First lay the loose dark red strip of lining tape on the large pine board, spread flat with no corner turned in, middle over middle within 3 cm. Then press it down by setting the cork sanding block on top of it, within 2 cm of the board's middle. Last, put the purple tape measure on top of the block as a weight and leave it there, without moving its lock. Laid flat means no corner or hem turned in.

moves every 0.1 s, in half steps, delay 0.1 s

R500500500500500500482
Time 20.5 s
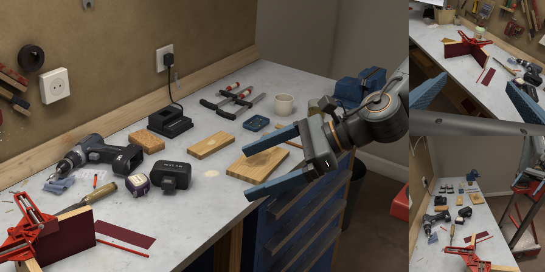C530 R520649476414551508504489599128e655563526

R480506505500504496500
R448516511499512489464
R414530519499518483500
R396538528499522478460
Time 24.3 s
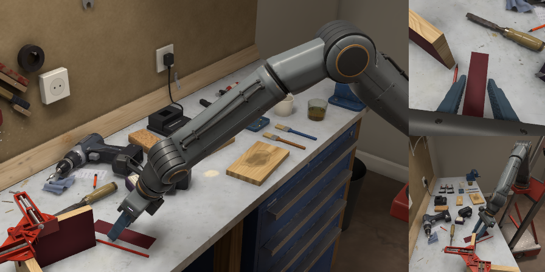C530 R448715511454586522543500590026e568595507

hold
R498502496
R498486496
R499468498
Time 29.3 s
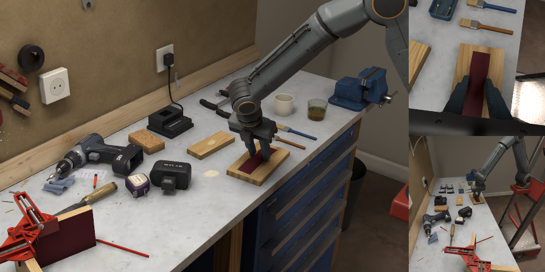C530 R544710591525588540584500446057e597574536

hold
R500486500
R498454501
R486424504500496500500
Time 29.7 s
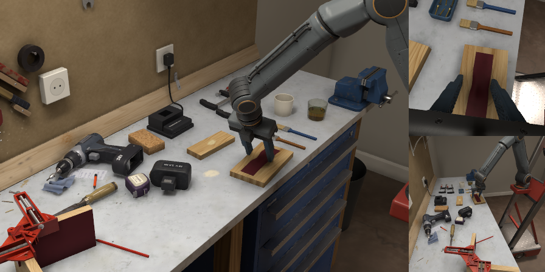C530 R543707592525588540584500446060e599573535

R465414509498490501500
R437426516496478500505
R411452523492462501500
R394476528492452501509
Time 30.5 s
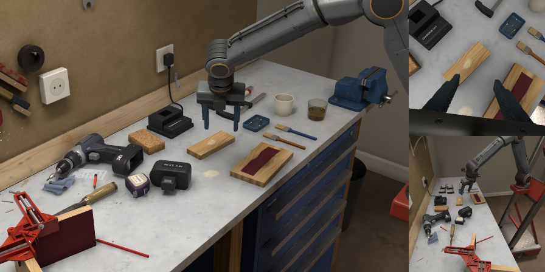C530 R508691600502592540600499498074e594576537

R386500530502446505500
R385500528504444505500
R385500528507444506500
R386502530508446507500
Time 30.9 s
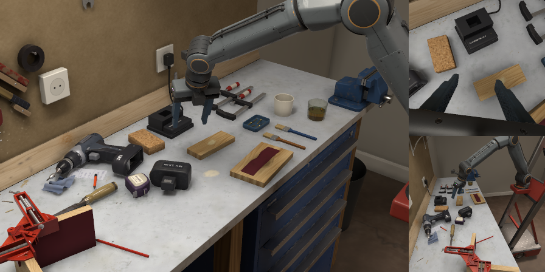C530 R484691606484591538593500537079e585583542

R386506530510446507500
R394520528509454505500
R411538527507468506500
R436552525504484505500
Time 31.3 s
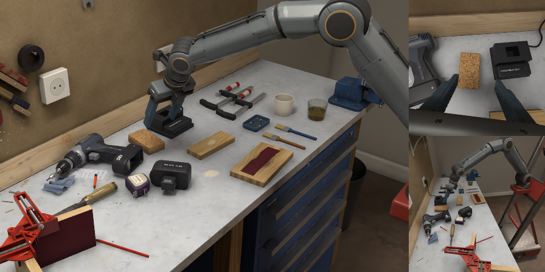C530 R463695612470589536577500564079e575593547

R463554519503494503500
R482544513
R494524507
hold
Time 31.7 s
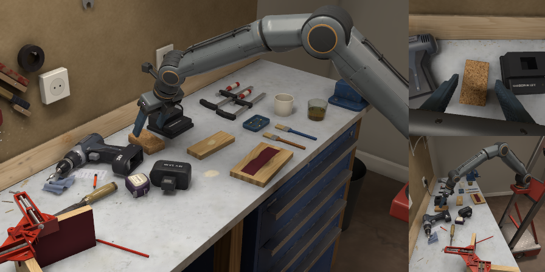C530 R458703615469588536575500566079e570599550

hold
R496524500
R492548501
R492556501
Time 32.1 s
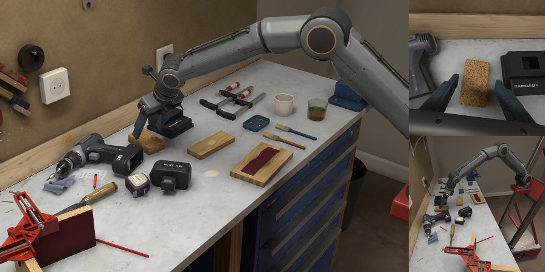C530 R457709615468588536575500566079e568602551

R496538502
R498522501500498500500
hold
R501500502
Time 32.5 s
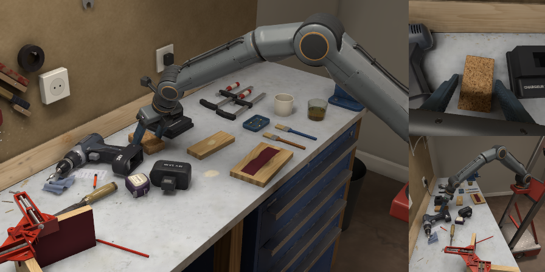C530 R456714615468588536575500567079e566604552

R500500500500500500460
R500500500500500500460
R500500500500500500460
hold
R500500500500500500460
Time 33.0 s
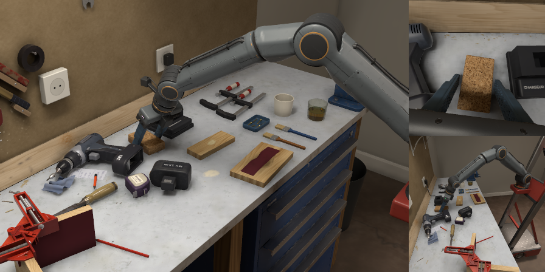C530 R456714615468588536575500567062e566604552

R500500500500500500490
R500496500500500500490
R500482500500500500490
R500462500
R500446500
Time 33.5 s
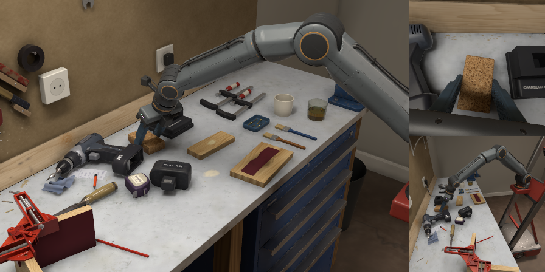C530 R456712615468588536575500567061e567603551

R500444500
R500462500
R500486500
hold
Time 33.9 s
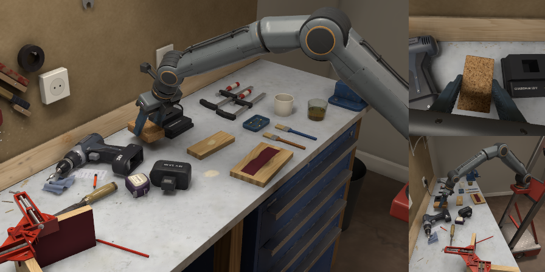C530 R456702615468588536575500567061e569600550

hold
R510468498498502501500
R525440493498508501500
R556436483495520498500
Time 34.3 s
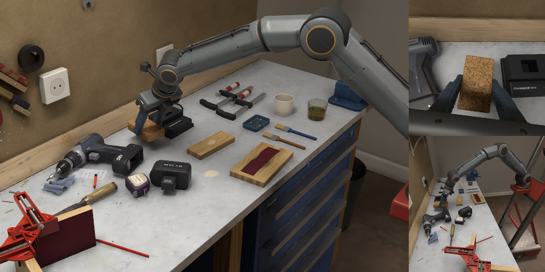C530 R458698615468588536575500566061e572597549

R584460473492532497500
R602478469491540495500
R608492466491546495500
R607502469493548494500
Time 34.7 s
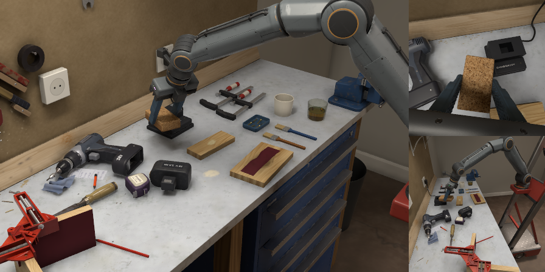C530 R475690610478590538589502546061e582585544

R609502468495548494500
R610502465496548495500
R608502466498548495500
R610502465500550496500
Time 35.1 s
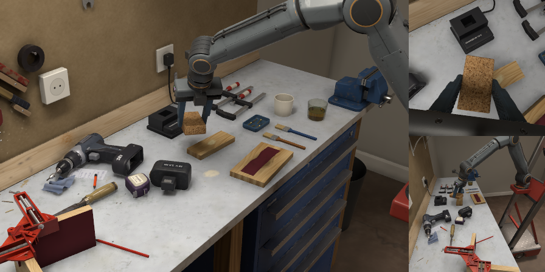C530 R498691603493591540599502514061e592578538

R610502465500550496500
R610500465503550497500
R608502466505548496500
R608504466506548495500
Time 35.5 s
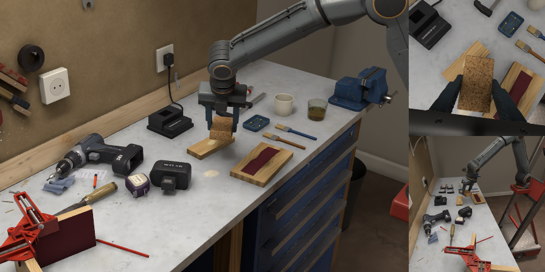C530 R520691596509591541598500479061e601572534

R606512467506546495500
R596534469506540495500
R579554475505530498500
R550566484504518498500
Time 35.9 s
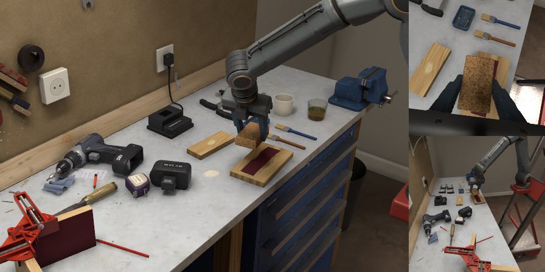C530 R541695590523588541587500451061e605570531

R524566491
R507554497499502498500
R504536498
R498518501
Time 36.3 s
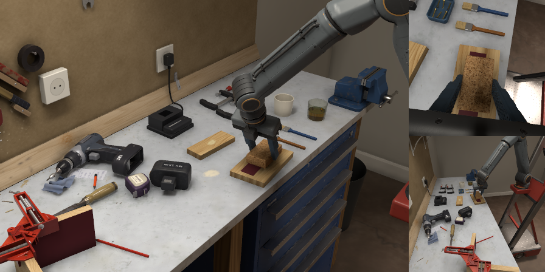C530 R546707588526588540584500446061e600573533

hold
R500502500
hold
R500502500498500501524
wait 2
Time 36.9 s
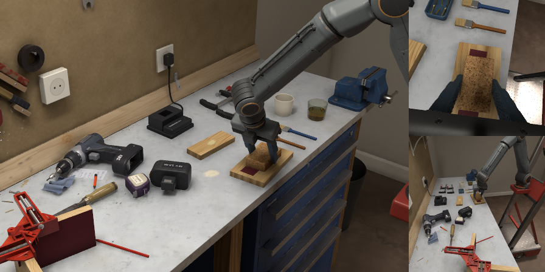C530 R546709588526588540584500446061e599573533

hold
hold
hold
R500494500
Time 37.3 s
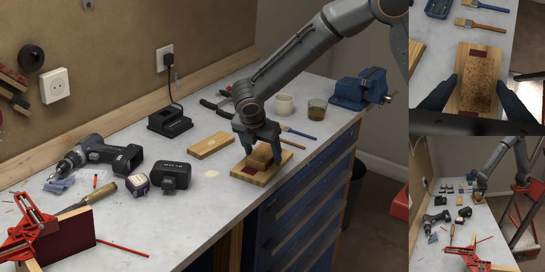C530 R546709588526588540584500446085e599573533

R498466501
R492436497
R470420487500498500500
R445426477
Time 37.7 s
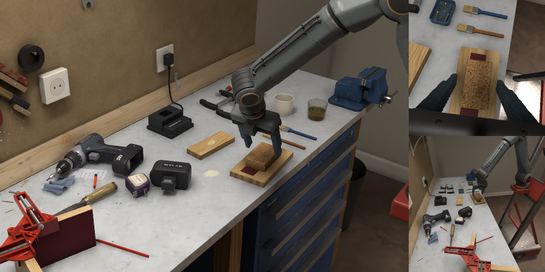C530 R543698587526588540584500446085e604570531

R422446468500494500500
R408470463500492500497
R400488460500492500500
R398498459498492501500
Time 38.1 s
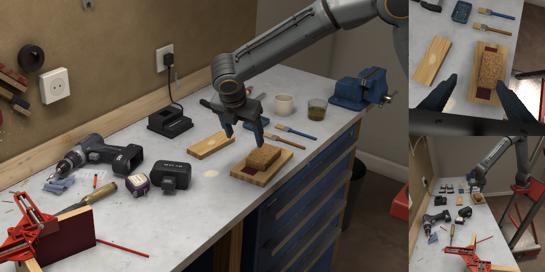C530 R525690580524588541587500450085e597574529

R396500460498490501500
R396500460499490503500
R398500459499490503500
R398500459501490502500
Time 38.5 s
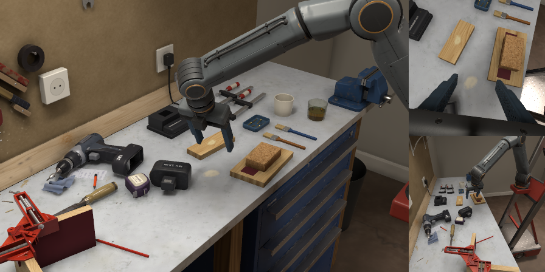C530 R504690571521588542590500456082e583581527

R398500461500490500500
R398500461500490500500
R398498461499490503500
R398500459499490503500
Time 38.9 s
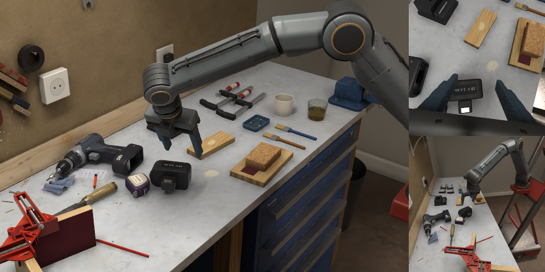C530 R482690562518588543593499462082e569593523

R398500461499490503500
R399506462501490502500
R409518469
R421536477500496500500
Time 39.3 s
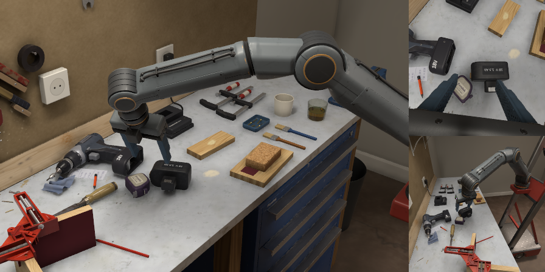C530 R462691554515588544595500468082e555610520

R453546493
R480546505
R497528508
R499512503501500502500
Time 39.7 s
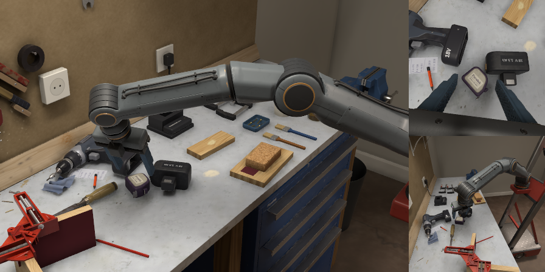C530 R455700554515588544595499469082e549621520

hold
R500500500
R501504502
R501518506
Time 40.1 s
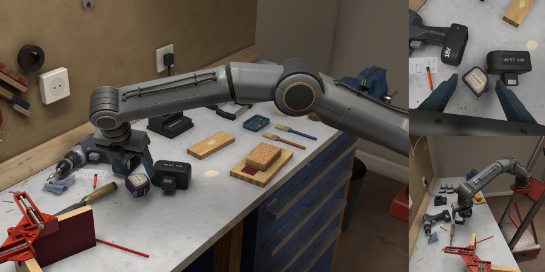C530 R455700554515588545595500469082e549620520

R501534511
R501544513
R501544513
R502538510
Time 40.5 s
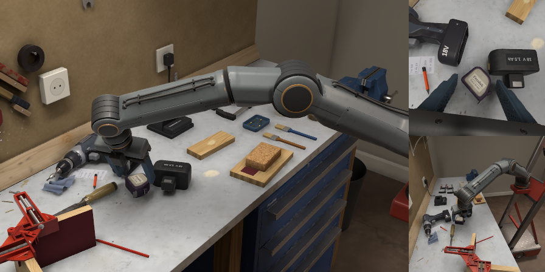C530 R456708556515588545595500469082e548622521

R501528508
R502514504
hold
hold
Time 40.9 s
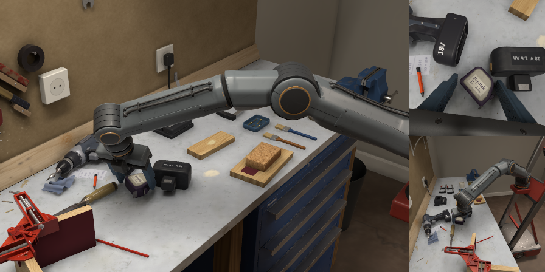C530 R456712557515588545595500469082e548623521

R500498500500500500460
R500500500500500500460
R500500500500500500460
hold
R500500500500500500490
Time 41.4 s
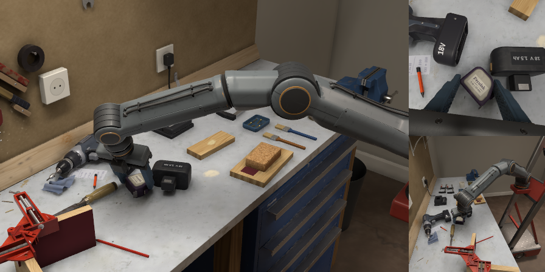C530 R456712557515588545595500469070e548623521

R500500500500500500490
R500496500500500500490
R500476500
R500450500
R500428500
R500426500
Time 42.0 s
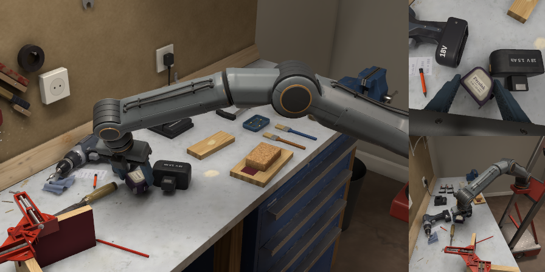C530 R456706557515588544595500469070e549621521

R500450500
hold
hold
hold
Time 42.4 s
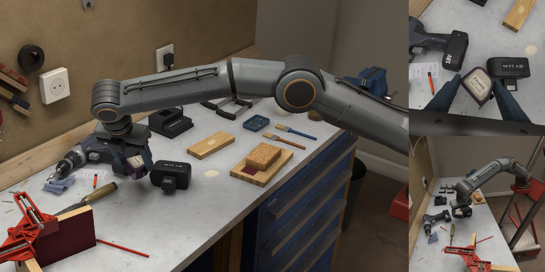C530 R456698557515588544595500468070e550619521

R512470503500498500500
R528444509
R557442520498494501500
R581468529498490501500
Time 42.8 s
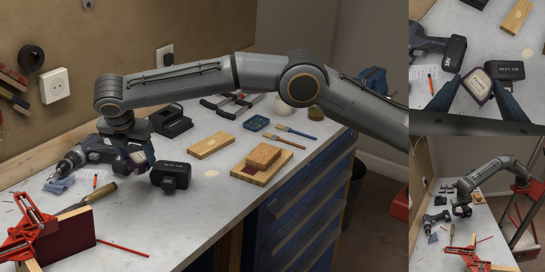C530 R459691559514588545595500470070e556609522

R599482534500486500500
R602492535500484500500
R600498536499484498500
R602496535499484498500
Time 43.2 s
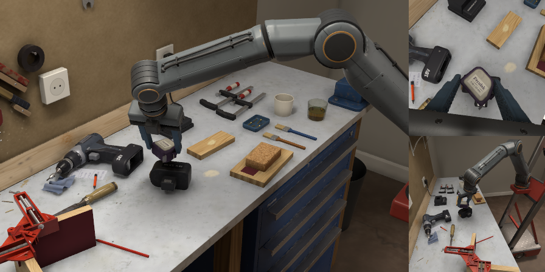C530 R479688566508589546598501480070e575587524

R600498536499484498500
R601498533499484498500
R599498534499486498500
R602498535502486499500
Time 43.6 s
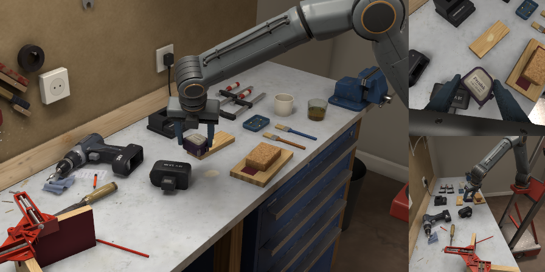C530 R500688573503589546600500492070e594575526

R600498536502484499500
R600498536502484499500
R599498534500484500500
R599502534501486497500
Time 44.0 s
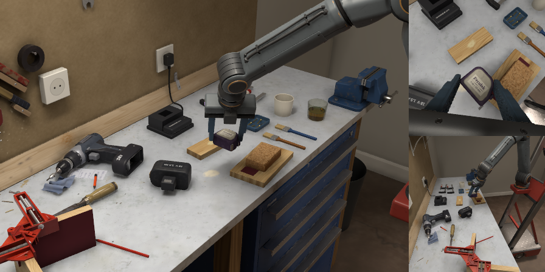C530 R521688581497589546600501504070e612567526

R596510533501488497500
R587524531502492499500
R565538523502496499500
R539548513
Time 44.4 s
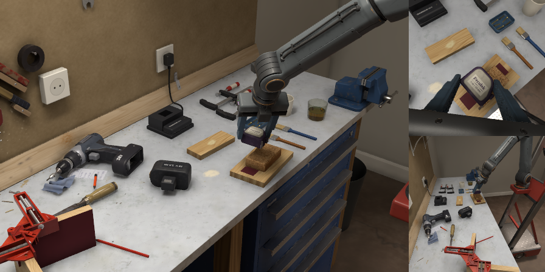C530 R540691587494588546599501512070e624564525

R516544506
R507530501500500500500
R502514499
hold
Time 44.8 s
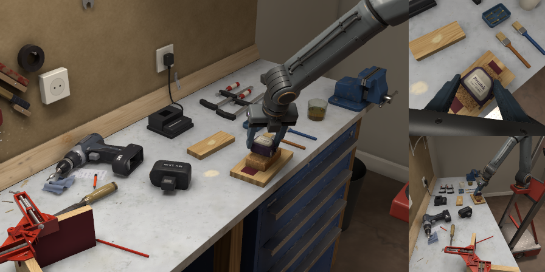C530 R544700588494588547599500513070e621565527

R500500500
hold
R500500500500500500528
hold
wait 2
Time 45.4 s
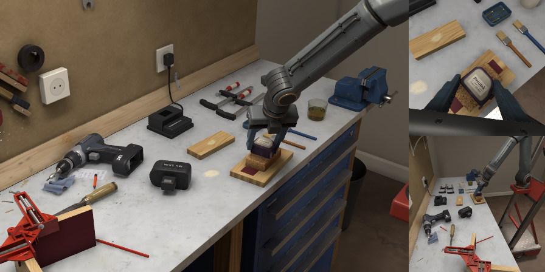C530 R544700588494588546599500513070e621565527

hold
hold
R500496500
R500472500
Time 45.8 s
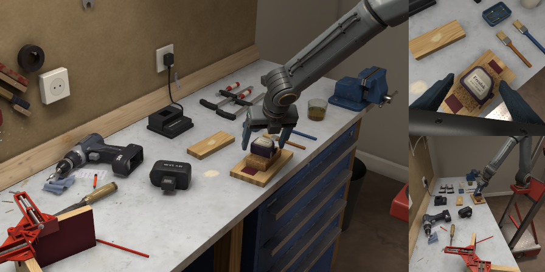C530 R544700588494588546599500513098e621565527

R504442498
R512420492
R520414486
R528422480
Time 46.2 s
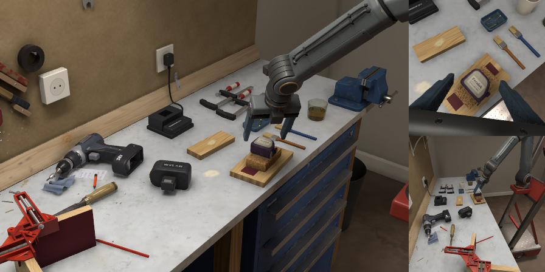C530 R545687587494588546599500513098e632563522

R534436478
R532454479
R527468483
R516484491
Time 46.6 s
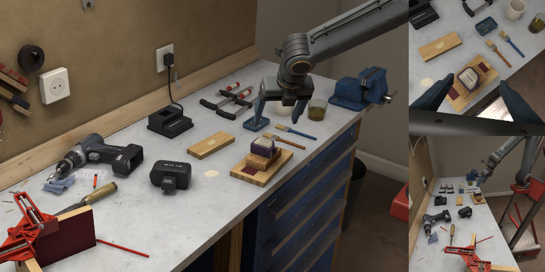C530 R552675583494588547599500513098e645562517

R506494495
hold
hold
hold
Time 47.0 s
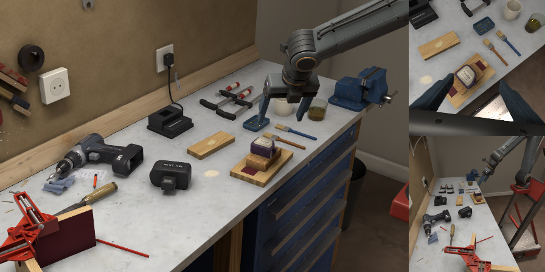C530 R553674582494588547599500513098e646562517

hold
hold
hold
hold
